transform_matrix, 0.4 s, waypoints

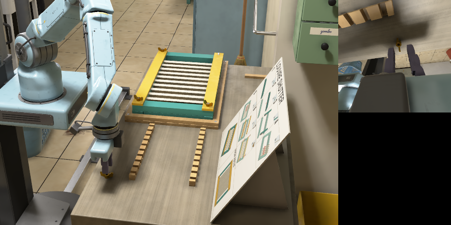R 420 -422 42, 0 0 -100, 1 -100 0, 25. Base. Camera 752 -1459 773, -14 87 -47, 99 16 0
matrix: 1.000 0.011 0.005 0.420 0.011 -1.000 0.002 -0.422 0.005 -0.002 -1.000 0.042; gripper: 0.025
base: 0.000 0.000 0.000

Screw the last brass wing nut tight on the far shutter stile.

matrix: 1.000 0.010 0.006 0.417 0.010 -1.000 -0.001 -0.425 0.006 0.001 -1.000 0.016
